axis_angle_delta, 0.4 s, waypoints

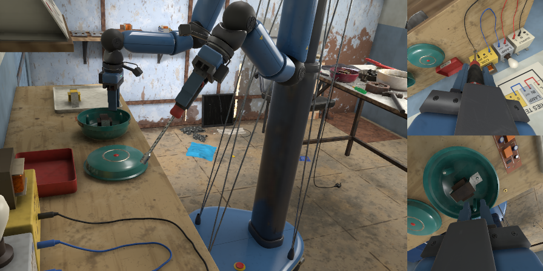R 532 -116 897, 0 0 -100, -39 -92 0, 24. L 449 375 1082, 59 16 -79, 42 78 47, 33. Base. Camera 710 1100 1350, -36 -84 -41, -93 36 8

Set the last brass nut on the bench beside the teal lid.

right position: 2.5 4.5 -0.2; rotation: 0.00 0.01 -1.00 49.2
left position: 0.0 0.0 0.0; rotation: 0.11 -0.99 -0.12 0.1; gripper: 0.0
base: 0.0 0.0 0.0
